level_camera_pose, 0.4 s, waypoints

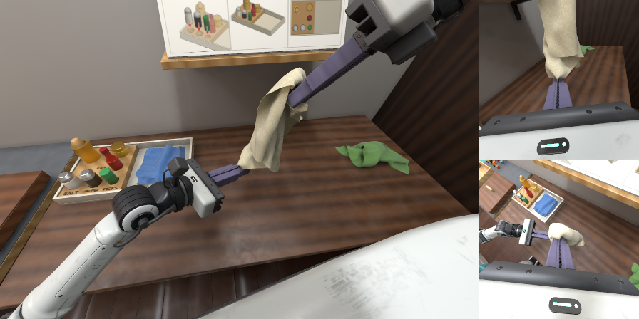R 103 158 285, -52 82 26, 74 27 62, 2. L 12 364 287, 73 33 59, 63 0 -78, 2. Base. Head -19 49. Camera 1302, 0 75 66, 100 0 0
R526539321448582526574527562002 L503591322573533559563500422002 B500500500 E500500

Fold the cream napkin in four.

R528542321447582523564521574000 L494584318579539547551500414005 E501500
